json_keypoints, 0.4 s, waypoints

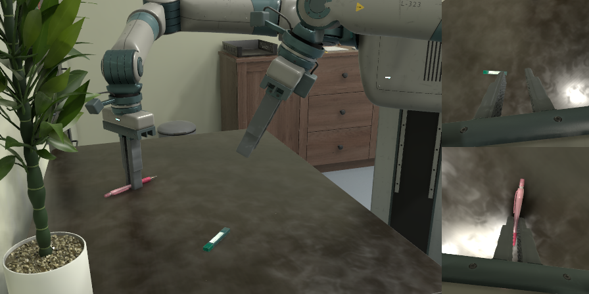R 548 -518 12, 0 0 -100, -23 -97 0, 8. L 585 -210 158, 10 -45 -89, -98 -21 0, 36. Camera 1248 127 408, -81 -48 -32, -50 86 -3
{"right": {"points": [548.2, -518.1, 132.1, 550.9, -504.4, 12.1, 544.4, -531.3, 12.1]}, "left": {"points": [573.3, -156.2, 264.9, 557.4, -215.8, 158.2, 612.2, -204.2, 158.3]}}

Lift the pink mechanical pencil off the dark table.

{"right": {"points": [547.8, -517.0, 143.6, 549.7, -506.9, 23.6, 544.9, -526.8, 23.6]}, "left": {"points": [573.8, -158.1, 259.5, 554.7, -218.8, 154.0, 610.0, -210.0, 153.8]}}
